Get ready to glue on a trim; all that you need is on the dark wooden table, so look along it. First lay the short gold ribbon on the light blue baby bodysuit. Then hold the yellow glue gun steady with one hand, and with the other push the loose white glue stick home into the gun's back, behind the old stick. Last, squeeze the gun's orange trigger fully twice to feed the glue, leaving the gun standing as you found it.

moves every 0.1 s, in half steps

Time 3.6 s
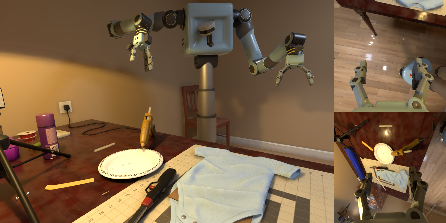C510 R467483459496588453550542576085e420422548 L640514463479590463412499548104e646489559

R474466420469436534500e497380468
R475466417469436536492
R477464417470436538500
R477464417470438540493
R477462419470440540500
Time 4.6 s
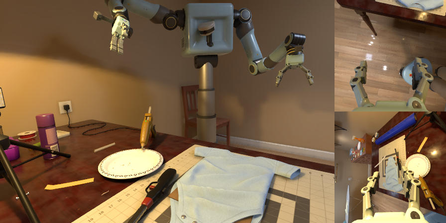C510 R456466423515563423441568544056e428384529 L640514463479590463412500548104e645489559

R482464455487456534500
R483466461491458533495
R481460461494454538500
R479456462495452542500
R486468474496468530500
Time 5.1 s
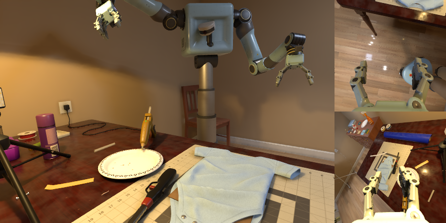C510 R451455411526565428409542504047e436376520 L640514463479590463412499548104e645488559

R493486489
R498496500500498502500
R498500502500500500500
hold
hold
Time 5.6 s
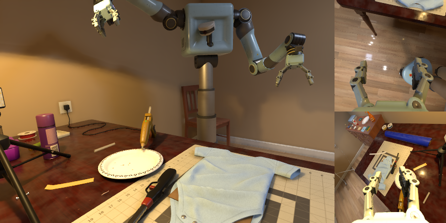C510 R450455411527565429408540502047e437375519 L640514463479590463412499548104e645489559

R486472483502474526500
R472444467504448554500
R464428461508438570500
R465432465510442570500
R472444476510456555500
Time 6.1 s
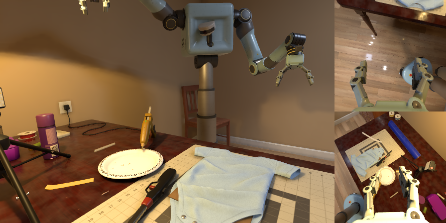C510 R443441403520580444408496461047e448368510 L640514463479590463412499548104e645488559

R480462486506472537500
R490482494502488520500
R496494499
R500498500500500500500
hold
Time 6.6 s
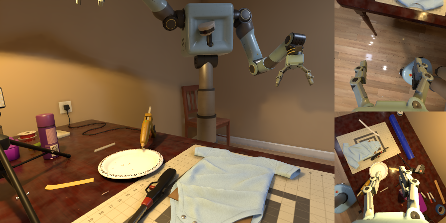C510 R441438402515584447413486453047e453367506 L640514463479590463412499548104e645489559

hold
hold
L500502502
R498498502e500508502 L500510502e500512500
Re501514504 L500518502e500522500
R500498502e503518505 L500526500e500528498
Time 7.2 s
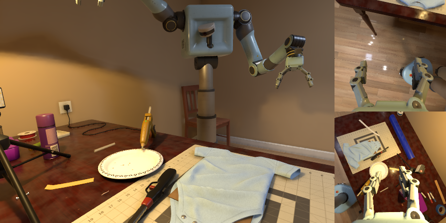C510 R441438402515584447413486453047e453368507 L640517463479590463412499548104e646491559

Re503520505 L500530500e500532498
Re505524505 L500536500e500538500
Re505528505 L500538502e502542500
Re505530505 L500538500e502542500
Re505530503 L500540500e500542500
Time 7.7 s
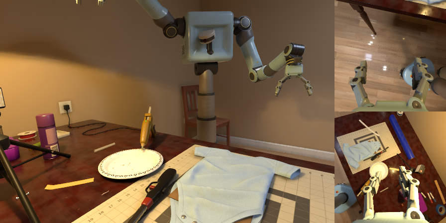C510 R441438402515584447413486453047e454375508 L640527463479590463412499548104e646500559

Re507528503 L500538500e500540500
Re506528501 L500536502e500538500
R500500502e504524501 L500532502e502534500
Re504520501 L500526500e500526500
Re504514499 L500518500e500518500
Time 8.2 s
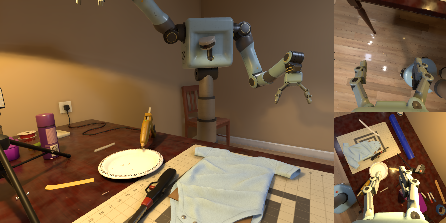C510 R441438402515584447413486453047e455381509 L640536463479590463412499548104e646510559

R500502500 L500510500e500512500
hold
R500500502
R500498502
hold
hold
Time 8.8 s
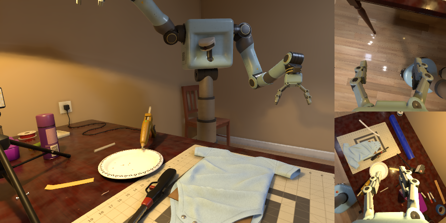C510 R441438402515584447413486453047e455382509 L640536463479590463412499548104e646511559

R500502500
R500504500 L500504502
R500510500e500512498 L500512502e500512500
R500520502e500520500 L500520500e500522500
R500528502e500528500 L500526500e502528498
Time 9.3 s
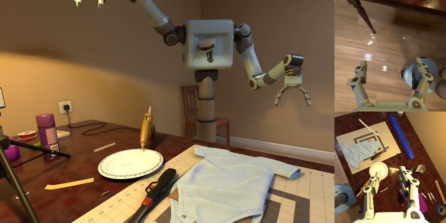C510 R441440402515584447413486453047e455385508 L640539463479591463412499548104e646513559

R500530500e500532500 L500530500e502532500
R500536500e500538498 L500538502e502540500
R500544500e498542498 L500544502e500544500
R500550500e498544498 L500548500e500544502
R500556500e496544499 L500554500e498544502
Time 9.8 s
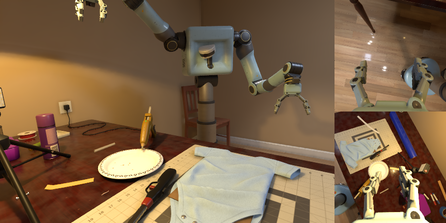C510 R441451402515584447413486453047e455395508 L640549463479591463412499548104e646523559

R500548502e496542499 L500550500e498544502
R500542502e498540500 L500542502e500544500
R500540502e498542498 L500540502e502544500
R500544500e500544498 L500544500e502544500
R500544500e498542498 L500544500e502544498
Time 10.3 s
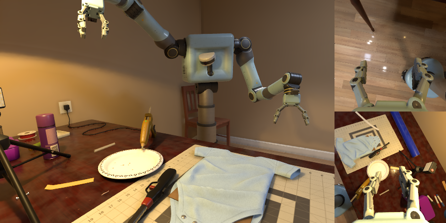C510 R441463402515584447413486453047e454406508 L640562464479591463412499548104e646535560

R500544500e498542498 L500544500e502544500
R500540502e498542498 L500542502e502544500
R500542502e498542498 L500542500e502544498
R500542502e498542498 L500542500e502544498
R500546500e498544498 L500546500e502544500
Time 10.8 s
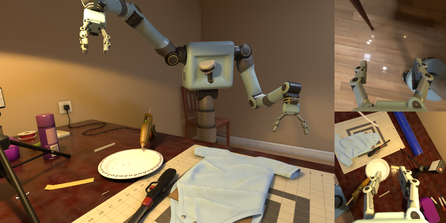C510 R441475402515584447413486453047e453416509 L640573463479590463412499548104e647546560

R500542500500500500500e498542498 L500544502e502544500
R500542500e498542498 L498542502e502544500
R500540502e498542498 L498540502e502544498
R500546502e496544499 L500544500e502546498
R500546500e496544499 L500544500e503546497
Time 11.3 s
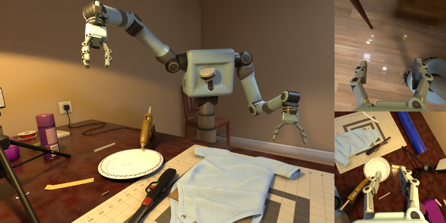C510 R441485402515584447413486453047e452427509 L640583464479591463412499548104e647558560

R500546500e496544499 L500546500e502546500
R500544502e496542499 L500544502502500500500e504544499
R500542502502500500500e496542499 L500542502e504544499
R500540500e498542498 L500540500e504544499
R500544500e496542499 L500544500e504544501
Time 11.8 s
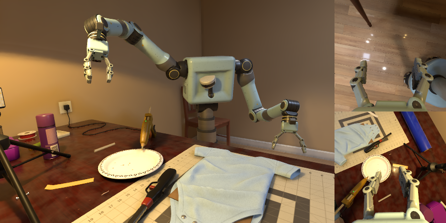C510 R441497402515584448413487453047e451439508 L640595464479591464412499548104e648570559

R500542500e494542501 L500544500e504544501
R500542500e494542501 L500542500e506544501
R500542500e492542502 L500542500e506544501
R500542502e492542502 L500540502e506544501
R500542502e492542502 L500542502e506544501
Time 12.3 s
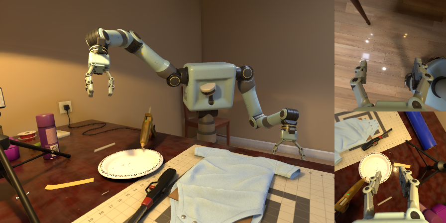C510 R441509402515584448413487453047e449450509 L640607464479591464412499548104e649581559

R500540502e492544502 L500542500e506544501
R500542500e492544502 L500544500e506544501
R500544500e492544502 L500544500e504544501
R500542500e492544502 L500542500e506542501
R500542502e492544502 L500542500e506542501
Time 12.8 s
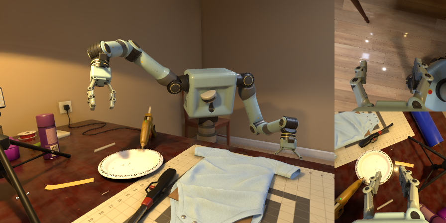C510 R441520402515584448413487453047e447461509 L640619464479591464412499548104e650593559

R500540502e490544502 L500540500e506542501
R500538500e490544502 L498538500e506542501
R500540500e490544502 L500540500e506542501
R500540502e490546502 L500542500e508542500
R498538502e489546505 L500540500e508542500
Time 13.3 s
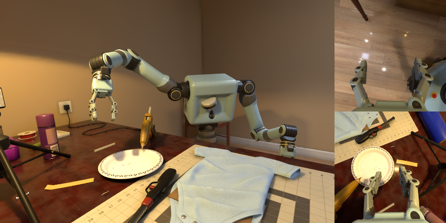C510 R441531402515584448413486453047e445472510 L640629464479591464412499548104e651604559

R500534502e491546504 L500534500498500500500e510542500
R500528502e493544504 L500528500e514540497
R500520502498500500500e493534504 L500522500e509532496
R498512502e495522503 L500514500e505518497
R500506502e496510501 L500506500e502508500
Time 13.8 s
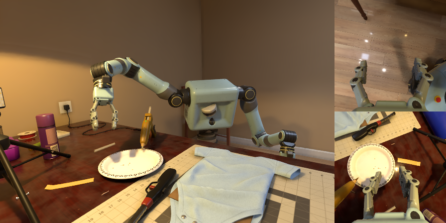C510 R441537402515584447413486453047e443482511 L640636463479591463412499548104e654612559

hold
R500502500 L500502500
hold
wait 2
R495512489
R490522476
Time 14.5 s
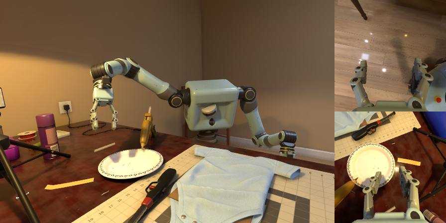C510 R440538401515584447413486453047e443483510 L640636463479590463412499548104e654613558

R486532464
R483532463500502500497
R483534463
R485534462
R483534461498502500500
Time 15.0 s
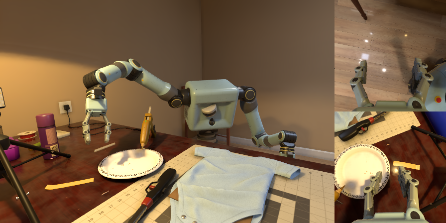C510 R437546393515584448412487454044e448486498 L640636463479591463412499548104e654613559

R483534461
R483534463
R483534463500502500500
R483534463
R484536465
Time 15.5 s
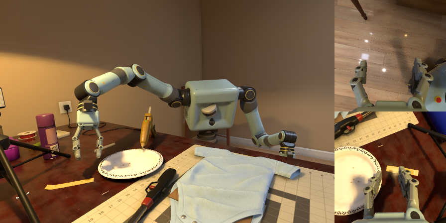C510 R432556382514584447412487455044e454495485 L640636463479591463412499548104e654613559

R486536464
R487536468
R490534474
R491526479
R495514489
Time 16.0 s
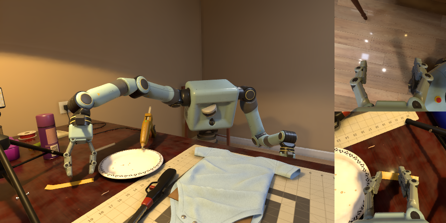C510 R429565374514584447412487455044e459509474 L640637463479591463412499548104e654613559

hold
hold
hold
hold
R500502500
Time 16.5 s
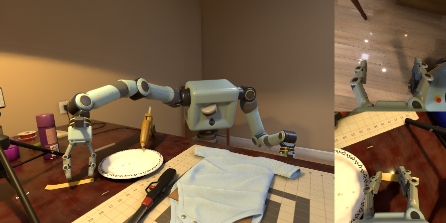C510 R429566374514584447412487455044e459510474 L640637463479591463412499548104e654613559

R500504500
R500506500
R500506502
R500506502
R500506502
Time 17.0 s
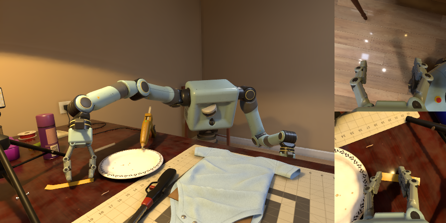C510 R429567374514584447412487455044e459510474 L640637463479591463412499548104e654613559

R500506500
R500504500
R500504500
R500506500
hold
R500506500
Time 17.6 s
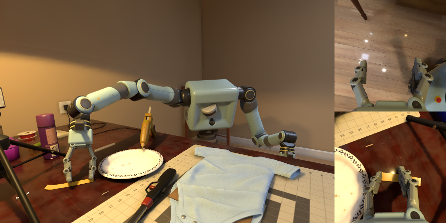C510 R429568374514583447412487455044e459511474 L640637463479591463412499548104e654613559

hold
hold
hold
R500506500500500502495
R500506500501498504500
R500506500499496506492
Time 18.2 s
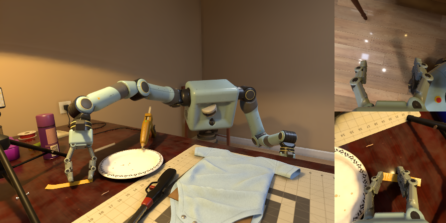C510 R429568374514584447412486455038e459511474 L640637464479591463412499548104e654613559

R498506500499496506500
R498506502499494506493
R500506500499492506500
R500506500499492506495
R502506502499490506500
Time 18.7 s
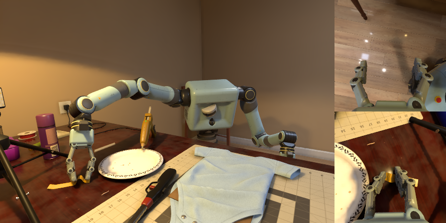C510 R429568374513584447415481450023e459510474 L640637463479591463412499548104e654613559

R502506502499488506495
R500506502498488509500
R502506502498486509496
R502506502498484511500
R500508502500488508493
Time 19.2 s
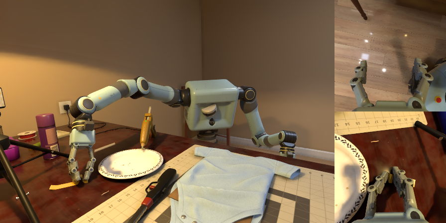C510 R430569374513584447423474441014e459508474 L640637463479591463412499548104e654613559

R500506502501494504492
R500506502500498500495
hold
hold
R500508502502500500500
hold
